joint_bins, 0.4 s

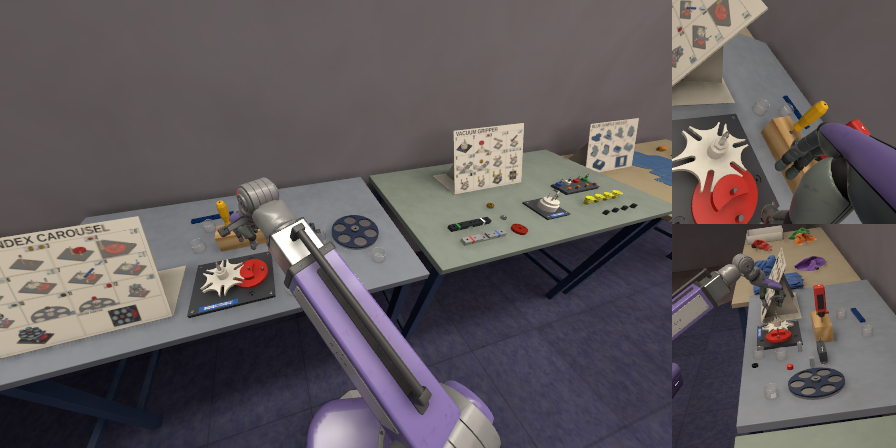R joints -37 114 52 4 -77 -4, 506 385 172, -1 1 -100, 74 67 0, 37, tips 15 22 122, 23 74 123, 6 74 123, -9 31 78, -19 32 70. Torso joints 507. Base. Camera 39 166 644, 74 -6 -67, -8 -100 0

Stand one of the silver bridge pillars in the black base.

158 124 142 153 128 88 93 129 128 128 128 129 128 129 128 128 129 128 128 128 129 128 128 128 128 128
